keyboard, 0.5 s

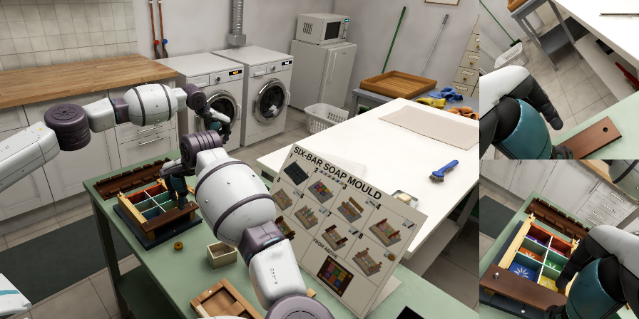R -157 594 745, 0 100 0, -56 0 83, 14, tips 22 34 153, 23 83 155, 9 54 93. L -59 652 1226, 0 100 -1, -74 -1 -67, 14, tips 21 -34 153, 23 -82 154, 9 -54 93. Base. Camera 728, 2 52 86, 100 -4 0

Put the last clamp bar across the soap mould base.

R> x1 L> d1 w3
